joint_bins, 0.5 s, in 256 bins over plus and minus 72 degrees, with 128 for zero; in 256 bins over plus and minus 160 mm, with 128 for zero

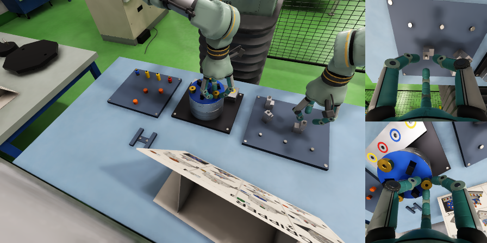R joints 105 6 -106 89 -102 91 -155, 481 39 123, 0 0 -100, 89 46 0, 26, tips 0 -21 146, 18 11 146, -18 10 146. L joints 88 61 -90 110 -126 108 -43, 451 334 83, 0 0 -100, 54 -84 0, 31, tips 0 24 146, 21 -12 146, -20 -12 146. Torso joints 371. Base. Camera 937 171 590, -52 -32 -79, -41 91 -10

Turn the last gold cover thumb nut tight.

127 128 130 128 126 130 171 8 128 136 124 117 121 122 139 121 122 128 128 128 128 128 128 128 57 128 128 128 128 128 128 128 128 128 128 128 128 128
